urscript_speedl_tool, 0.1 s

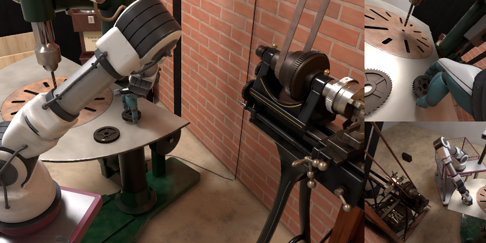R -177 707 1079, -1 100 2, -42 -2 91, 60, tips 14 9 124, 22 85 125, 4 85 125, -12 79 122. Camera 1568, 0 56 83, 100 0 0

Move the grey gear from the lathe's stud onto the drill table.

speedl(in_tool([-0.001, 0.004, 0.001, 0.00, 0.00, 0.00]), a=5)
rq_move(134)
set_thumb([0.000, 0.000, 0.000])
set_index([-0.008, 0.011, 0.007])
set_middle([0.000, 0.000, 0.000])
set_ring([0.000, 0.000, 0.000])
